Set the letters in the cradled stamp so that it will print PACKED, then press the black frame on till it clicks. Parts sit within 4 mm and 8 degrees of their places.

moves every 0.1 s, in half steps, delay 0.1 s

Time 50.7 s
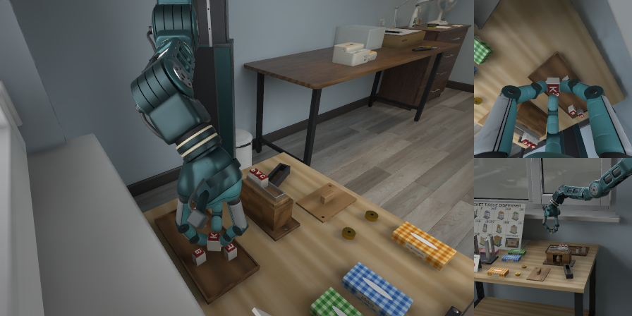C532 R493584327500600500417500556021t500480653i518510652m487508650e472514401

R500456500e500456500
R500462500e499454498
R500470500e501452496
R500482500e501468496
hold
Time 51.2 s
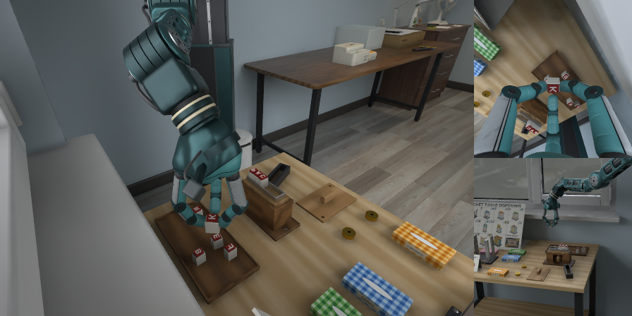C532 R493574327500600500417500556021t500480653i518510652m487508650e472502401

hold
hold
hold
R501500502497498499500
R501500504488494496500
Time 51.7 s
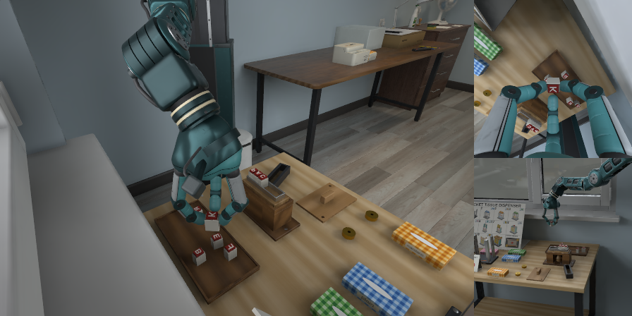C532 R493573327500600500417500556021t500480653i518510652m487508650e472501401

R503500509474486492500
R506502519461468492500
R511502526452450495500
R514504531446434503500
R518506534443424512500
